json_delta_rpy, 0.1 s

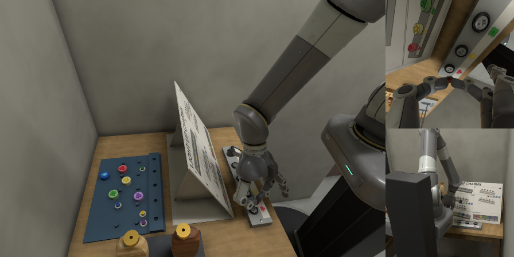R 365 99 888, -19 28 -94, -81 -59 -1, 4, tips 0 -15 158, 30 95 177, 0 12 161, -30 95 176. Base. Camera 559 451 1451, 2 -77 -64, -100 -6 4

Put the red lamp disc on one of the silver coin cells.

{"arm": {"position": {"x": 0.0, "y": 0.0, "z": -4.9}, "grip": 0.00}}
